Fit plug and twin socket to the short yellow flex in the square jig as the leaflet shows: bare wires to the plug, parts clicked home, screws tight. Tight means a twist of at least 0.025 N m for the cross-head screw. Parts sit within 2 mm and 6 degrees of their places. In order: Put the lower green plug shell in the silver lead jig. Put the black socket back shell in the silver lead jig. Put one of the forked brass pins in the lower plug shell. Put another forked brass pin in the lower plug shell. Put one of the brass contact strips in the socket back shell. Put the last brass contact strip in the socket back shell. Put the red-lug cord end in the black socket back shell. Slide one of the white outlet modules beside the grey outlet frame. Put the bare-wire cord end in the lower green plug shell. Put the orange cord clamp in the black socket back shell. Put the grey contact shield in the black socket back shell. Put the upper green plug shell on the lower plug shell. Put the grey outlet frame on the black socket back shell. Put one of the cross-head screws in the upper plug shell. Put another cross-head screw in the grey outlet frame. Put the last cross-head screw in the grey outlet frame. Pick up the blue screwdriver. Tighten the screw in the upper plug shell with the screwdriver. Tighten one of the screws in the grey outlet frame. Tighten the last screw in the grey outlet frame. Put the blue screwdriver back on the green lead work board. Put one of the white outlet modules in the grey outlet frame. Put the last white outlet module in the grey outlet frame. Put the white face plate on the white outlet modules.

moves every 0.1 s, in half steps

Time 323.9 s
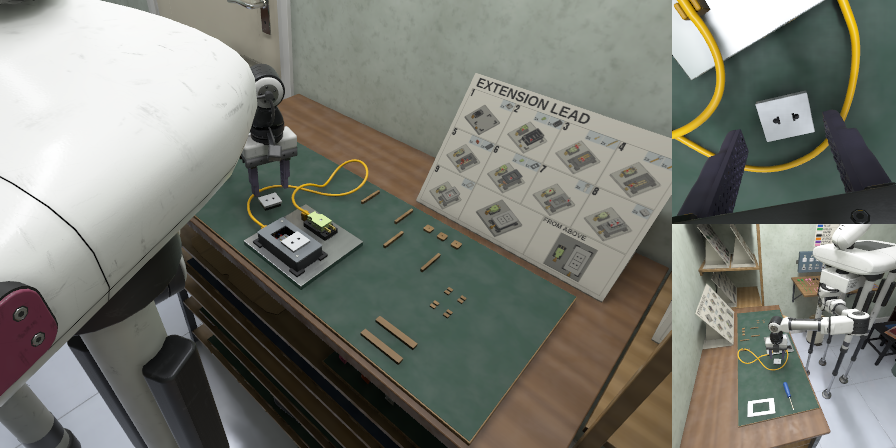C541 R468648448500600500414500449056e388576408

hold
R499516502
R497532503
R497540503
R498532501
R500520500
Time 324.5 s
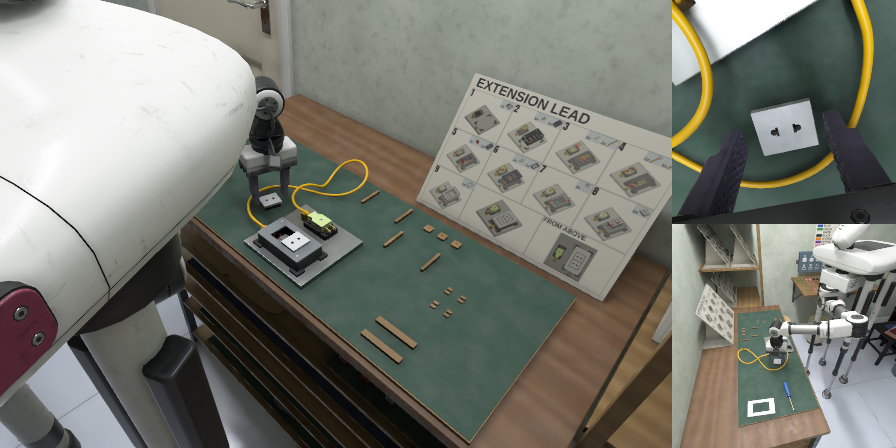C541 R467655448500600500414500449056e388580409

hold
R500500500
hold
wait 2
R500500500499500498460
R500500500499500498460
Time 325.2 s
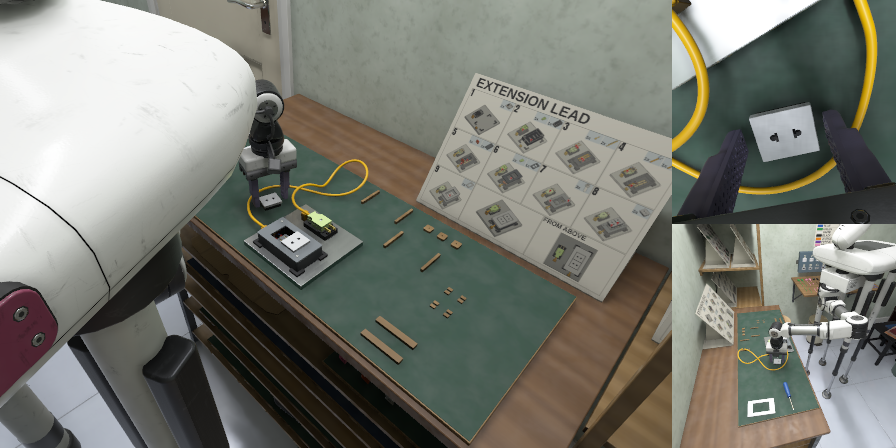C541 R467656448500600500414500449056e388581409

R500500500500500500460
hold
R500500500500500500460
R500500500500500500490
R500500500500500500490
R500500500500500500490
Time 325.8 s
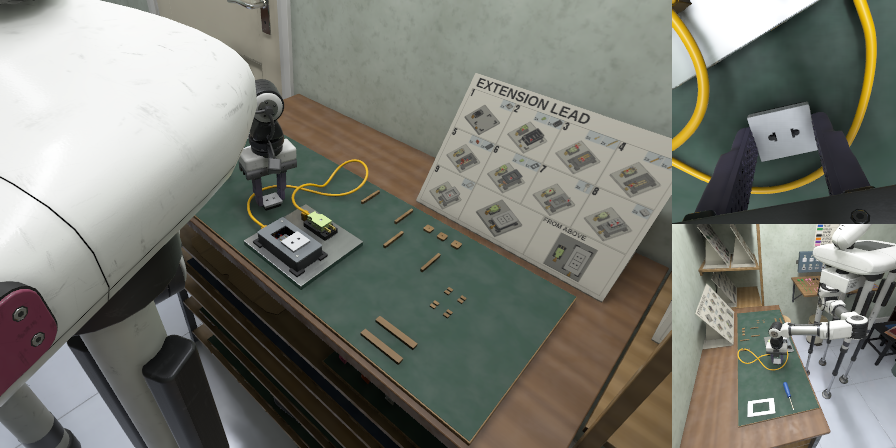C541 R467655448500600500414500449041e388581409

hold
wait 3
R500484500
R500466500e500476494
R500446500
R501436498
